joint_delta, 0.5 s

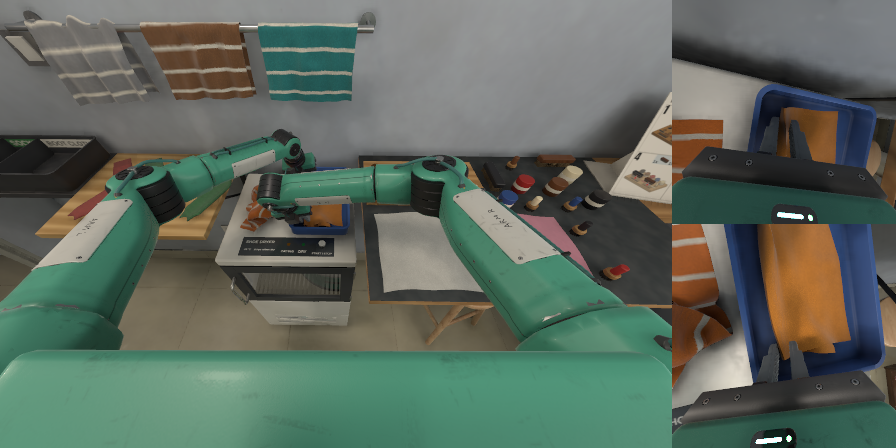R joints 79 -5 -101 75 -120 89 -97, 604 109 809, 33 -23 -91, -1 -97 24, 16. L joints 76 20 -90 59 78 -56 43, 808 109 809, 34 -22 -91, -1 -97 24, 16. Torso joints 604. Base. Head 0 52. Camera 132 2 1388, 61 0 -79, 0 -100 0

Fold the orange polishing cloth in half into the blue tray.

R521522527554511501526503 L534514488551471451542503 B500500500
